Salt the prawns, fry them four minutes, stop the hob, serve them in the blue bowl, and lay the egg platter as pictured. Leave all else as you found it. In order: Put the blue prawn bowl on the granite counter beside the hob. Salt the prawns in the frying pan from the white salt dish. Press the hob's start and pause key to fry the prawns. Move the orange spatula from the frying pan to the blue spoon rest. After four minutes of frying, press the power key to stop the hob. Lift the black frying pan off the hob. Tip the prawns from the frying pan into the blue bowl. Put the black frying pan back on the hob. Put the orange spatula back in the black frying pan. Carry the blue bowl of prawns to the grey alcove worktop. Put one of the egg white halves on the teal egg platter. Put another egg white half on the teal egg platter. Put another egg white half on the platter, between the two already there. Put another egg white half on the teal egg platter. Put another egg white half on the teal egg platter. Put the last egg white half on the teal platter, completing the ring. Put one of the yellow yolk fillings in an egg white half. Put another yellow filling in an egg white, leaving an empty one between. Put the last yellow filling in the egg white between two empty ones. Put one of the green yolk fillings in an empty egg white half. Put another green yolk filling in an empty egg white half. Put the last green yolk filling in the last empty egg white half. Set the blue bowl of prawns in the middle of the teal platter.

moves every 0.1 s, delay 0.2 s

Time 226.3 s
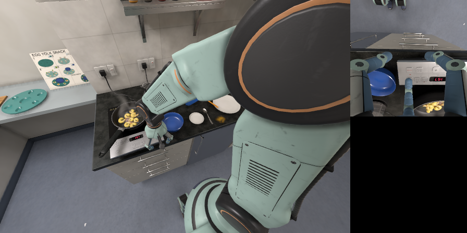C551 R479635317500600500401500515075t500454646i539522647m460523647e526512277 E480552

hold
hold
hold
hold
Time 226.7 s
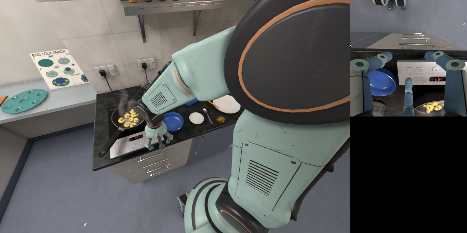C551 R479635317500600500401500515075t500454646i539522647m460523647e526512277 E480552

hold
hold
hold
hold
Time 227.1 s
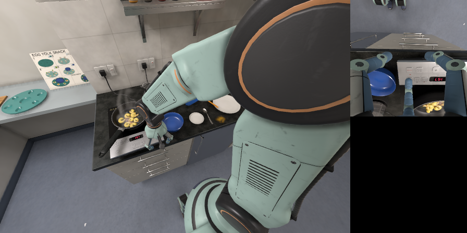C551 R479635317500600500401500515075t500454646i539522647m460523647e526512277 E480552

hold
hold
hold
hold
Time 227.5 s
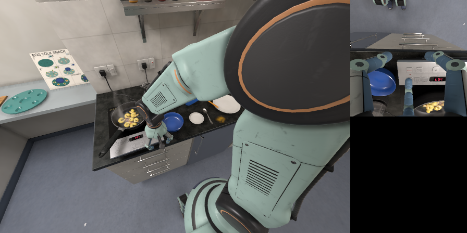C551 R479635317500600500401500515075t500454646i539522647m460523647e526512277 E480552

hold
hold
hold
hold
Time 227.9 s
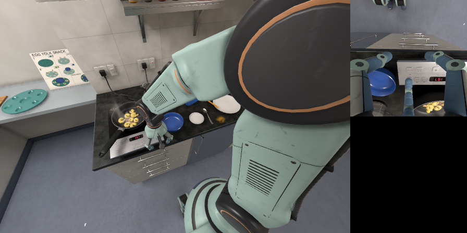C551 R479635317500600500401500515075t500454646i539522647m460523647e526512277 E480552

hold
hold
hold
hold
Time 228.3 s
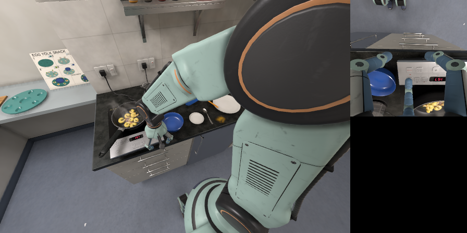C551 R479635317500600500401500515075t500454646i539522647m460523647e526512277 E480552

hold
hold
hold
hold
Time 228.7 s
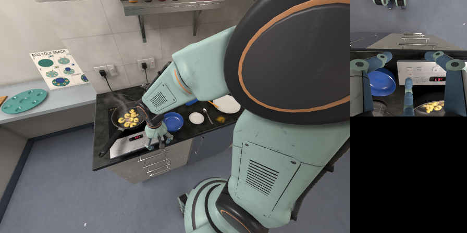C551 R479635317500600500401500515075t500454646i539522647m460523647e526512277 E480552

hold
hold
hold
hold
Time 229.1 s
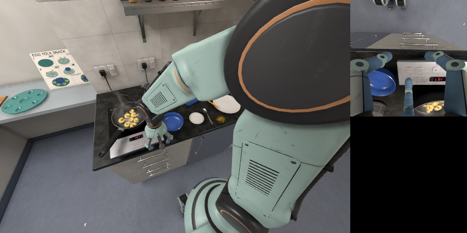C551 R479635317500600500401500515075t500454646i539522647m460523647e526512277 E480552

hold
hold
hold
hold
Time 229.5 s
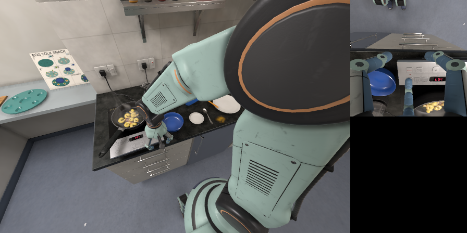C551 R479635317500600500401500515075t500454646i539522647m460523647e526512277 E480552

hold
hold
hold
hold
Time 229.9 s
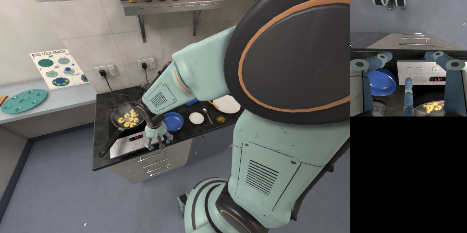C551 R479635317500600500401500515075t500454646i539522647m460523647e526512277 E480552

hold
hold
hold
hold
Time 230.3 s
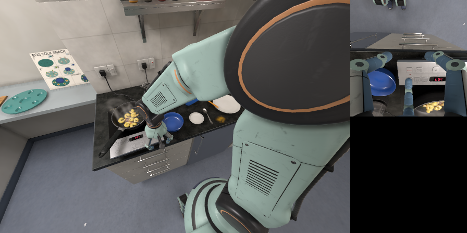C551 R479635317500600500401500515075t500454646i539522647m460523647e526512277 E480552

hold
hold
hold
hold
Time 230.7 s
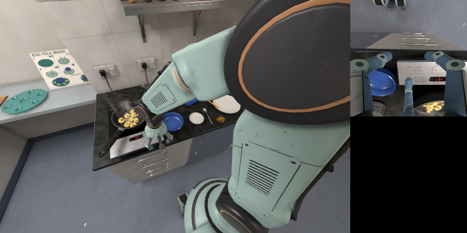C551 R479635317500600500401500515075t500454646i539522647m460523647e526512277 E480552

hold
hold
hold
hold
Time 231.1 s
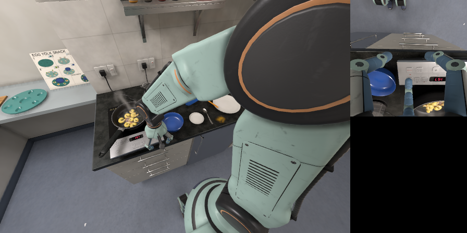C551 R479635317500600500401500515075t500454646i539522647m460523647e526512277 E480552

hold
hold
hold
hold
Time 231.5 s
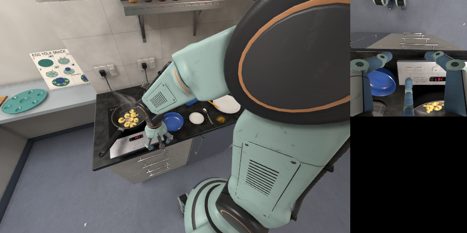C551 R479635317500600500401500515075t500454646i539522647m460523647e526512277 E480552

hold
hold
hold
hold
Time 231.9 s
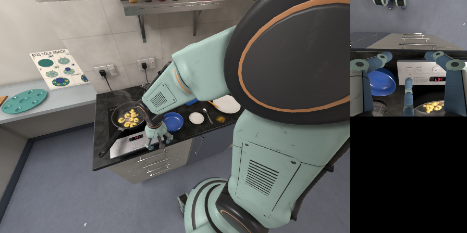C551 R479635317500600500401500515075t500454646i539522647m460523647e526512277 E480552

hold
hold
hold
hold
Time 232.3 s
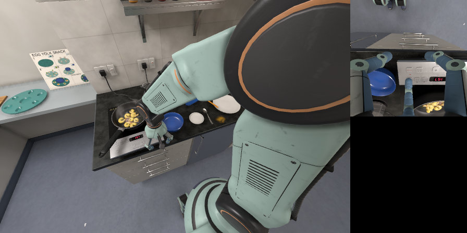C551 R479635317500600500401500515075t500454646i539522647m460523647e526512277 E480552

hold
hold
hold
hold
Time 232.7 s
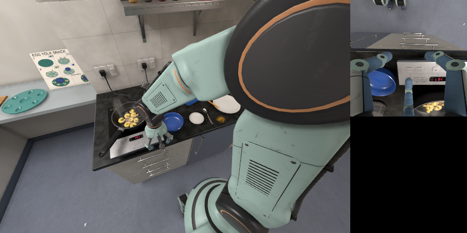C551 R479635317500600500401500515075t500454646i539522647m460523647e526512277 E480552

hold
hold
hold
hold
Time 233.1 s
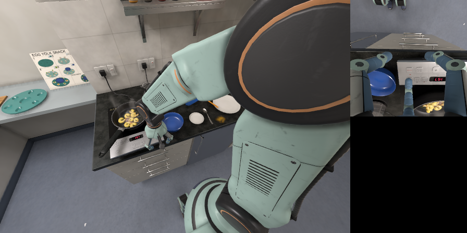C551 R479635317500600500401500515075t500454646i539522647m460523647e526512277 E480552

hold
hold
hold
hold
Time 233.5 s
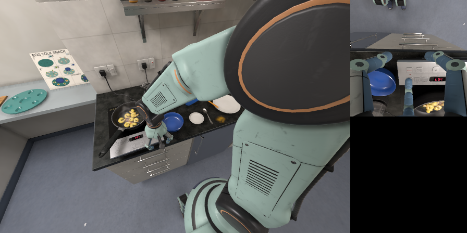C551 R479635317500600500401500515075t500454646i539522647m460523647e526512277 E480552

hold
hold
hold
hold
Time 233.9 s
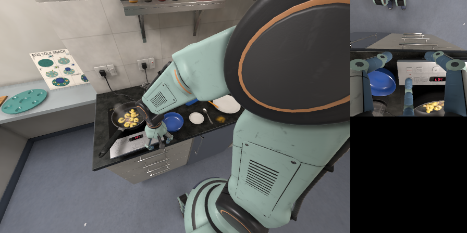C551 R479635317500600500401500515075t500454646i539522647m460523647e526512277 E480552

hold
hold
hold
hold
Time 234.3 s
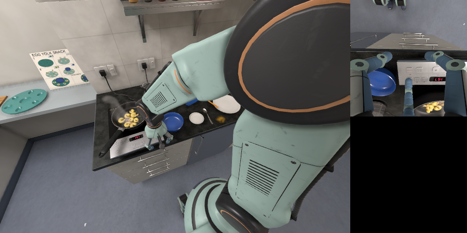C551 R479635317500600500401500515075t500454646i539522647m460523647e526512277 E480552

hold
hold
hold
hold
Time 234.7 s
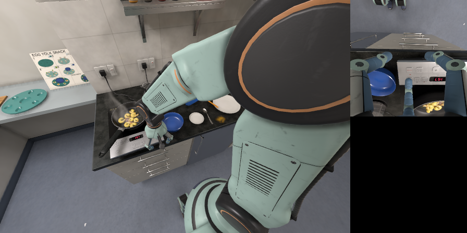C551 R479635317500600500401500515075t500454646i539522647m460523647e526512277 E480552

hold
hold
hold
hold
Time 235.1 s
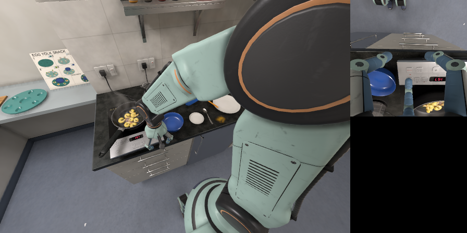C551 R479635317500600500401500515075t500454646i539522647m460523647e526512277 E480552

hold
hold
hold
hold
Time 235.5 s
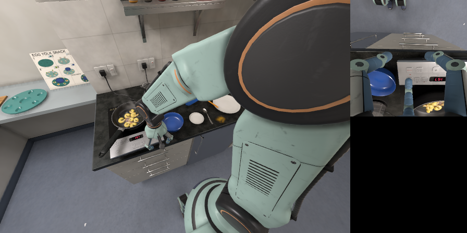C551 R479635317500600500401500515075t500454646i539522647m460523647e526512277 E480552

hold
hold
hold
hold
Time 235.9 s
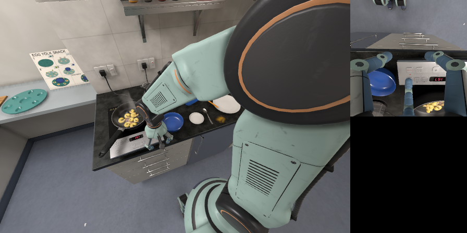C551 R479635317500600500401500515075t500454646i539522647m460523647e526512277 E480552

hold
hold
hold
hold
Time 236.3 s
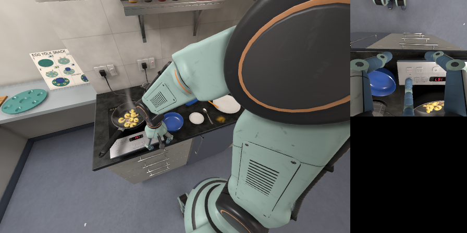C551 R479635317500600500401500515075t500454646i539522647m460523647e526512277 E480552

hold
hold
hold
hold
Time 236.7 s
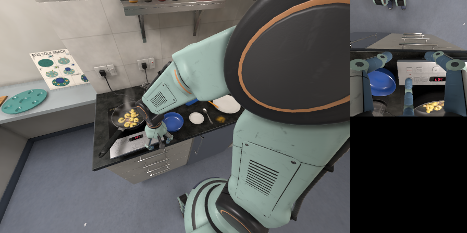C551 R479635317500600500401500515075t500454646i539522647m460523647e526512277 E480552

hold
hold
hold
hold
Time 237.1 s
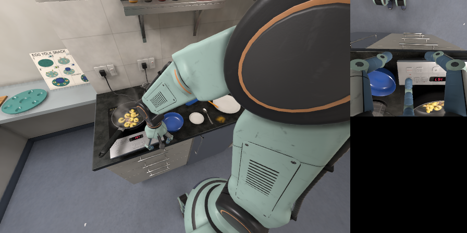C551 R479635317500600500401500515075t500454646i539522647m460523647e526512277 E480552

hold
hold
hold
hold
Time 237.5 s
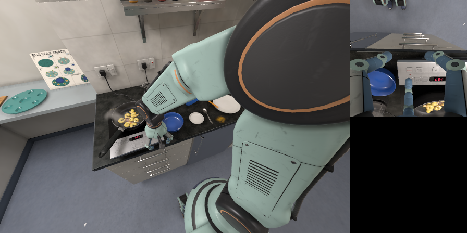C551 R479635317500600500401500515075t500454646i539522647m460523647e526512277 E480552

hold
hold
hold
hold
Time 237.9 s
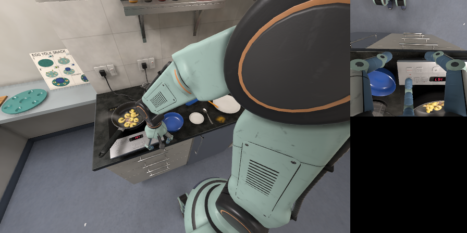C551 R479635317500600500401500515075t500454646i539522647m460523647e526512277 E480552

hold
hold
hold
hold
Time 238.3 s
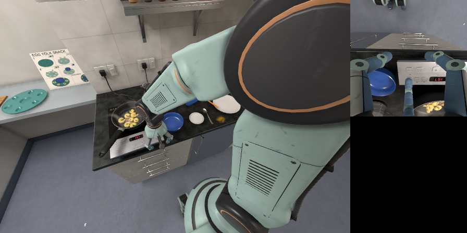C551 R479635317500600500401500515075t500454646i539522647m460523647e526512277 E480552

hold
hold
hold
hold
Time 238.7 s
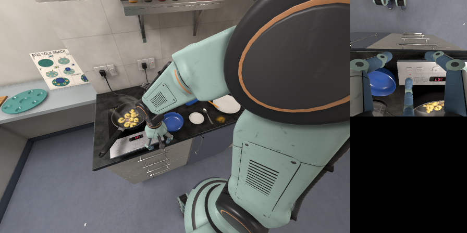C551 R479635317500600500401500515075t500454646i539522647m460523647e526512277 E480552

hold
hold
hold
hold
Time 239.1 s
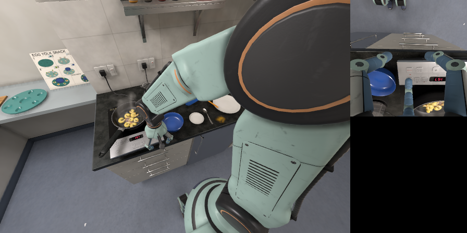C551 R479635317500600500401500515075t500454646i539522647m460523647e526512277 E480552

hold
hold
hold
hold
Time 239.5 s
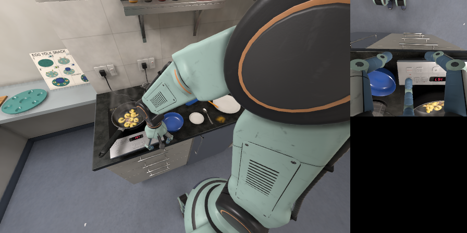C551 R479635317500600500401500515075t500454646i539522647m460523647e526512277 E480552

hold
hold
hold
hold
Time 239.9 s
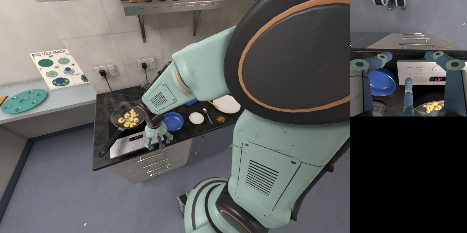C551 R479635317500600500401500515075t500454646i539522647m460523647e526512277 E480552

hold
hold
hold
hold
